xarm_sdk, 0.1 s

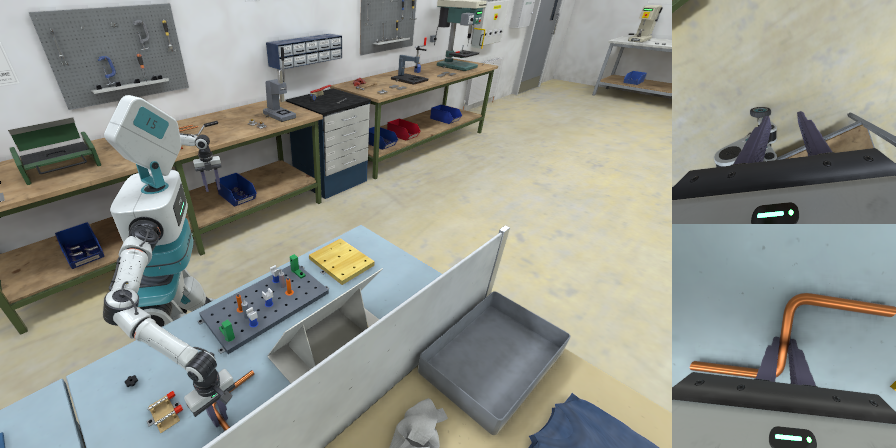R 288 -733 14, 0 0 -100, -83 -56 0, 17. L 202 470 183, 0 0 -100, 98 17 0, 50. Base. Camera 541 -1418 1147, 14 82 -56, 98 -18 -2
right.set_servo_cartesian([288.4, -733.2, 13.9, -179.9, 0.0, -56.1])
right.set_gripper_position(116)
left.set_servo_cartesian([201.5, 469.5, 183.0, 179.9, 0.1, 99.9])
left.set_gripper_position(332)
base.move(0.0, 0.0, 0.0)

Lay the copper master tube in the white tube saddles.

right.set_servo_cartesian([288.9, -732.3, 27.9, -179.9, 0.0, -56.2])
right.set_gripper_position(1)
left.set_servo_cartesian([201.3, 469.4, 183.1, 179.9, 0.1, 100.0])
